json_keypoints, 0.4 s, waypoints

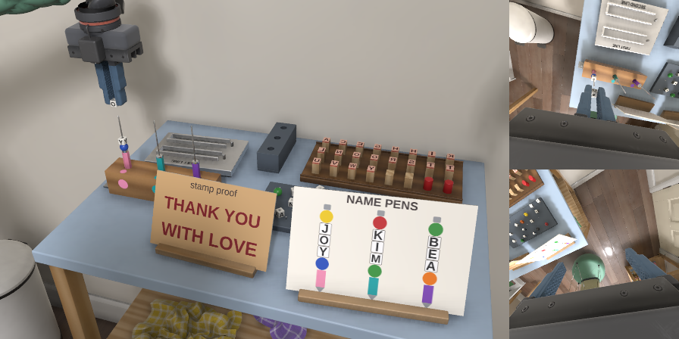R 717 -254 328, 0 0 -100, 0 -100 0, 110. L 715 455 191, 0 -1 -100, 22 -98 1, 11. Camera 154 -184 553, 71 46 -54, 52 -85 -3
{"right": {"points": [717.7, -253.8, 448.0, 717.4, -189.1, 327.8, 717.5, -319.1, 328.2]}, "left": {"points": [714.4, 455.8, 310.5, 718.0, 440.0, 190.6, 711.2, 470.3, 190.4]}}

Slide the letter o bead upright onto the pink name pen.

{"left": {"points": [715.0, 455.2, 296.7, 717.4, 444.7, 176.7, 712.9, 464.3, 176.6]}}
